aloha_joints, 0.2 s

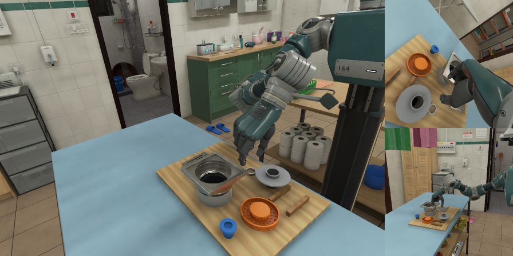R joints 54 14 -52 103 18 -108 47, 568 0 116, 0 -17 -99, 100 0 0, 28, tips 15 17 125, 15 77 125, 6 43 74, -10 41 66, -21 39 59. Torso joints 705. Base. Camera 920 300 434, -47 -76 -45, -82 56 -9
[0.947, 0.250, -0.908, 1.796, 0.307, -1.884, 0.828, 0.29, 0.015, 0.017, 0.125, 0.015, 0.077, 0.125, 0.006, 0.043, 0.074, -0.010, 0.041, 0.066, -0.021, 0.039, 0.059, 0.705, 0.000, 0.000, 0.000]

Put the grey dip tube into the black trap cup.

[0.889, 0.226, -0.952, 1.884, 0.261, -1.949, 0.891, 0.29, 0.015, 0.017, 0.125, 0.015, 0.077, 0.125, 0.006, 0.044, 0.073, -0.010, 0.041, 0.066, -0.021, 0.039, 0.059, 0.705, 0.000, 0.000, 0.000]
